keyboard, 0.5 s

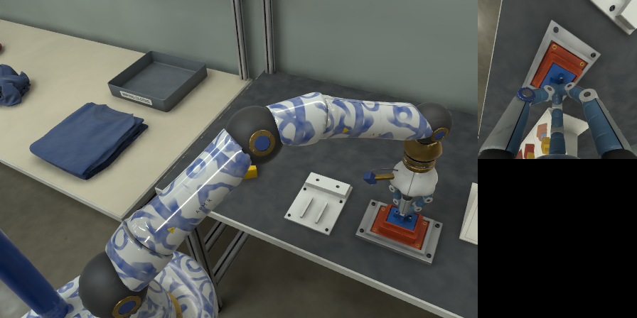R 299 727 548, 2 100 0, 51 -1 86, 0, tips 0 -4 145, 4 5 145, -7 4 146. Base. Camera 810, -7 69 72, 99 10 0

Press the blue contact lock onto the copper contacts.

> r13 thumb 0 -40 24 index 43 25 38 middle -43 25 37
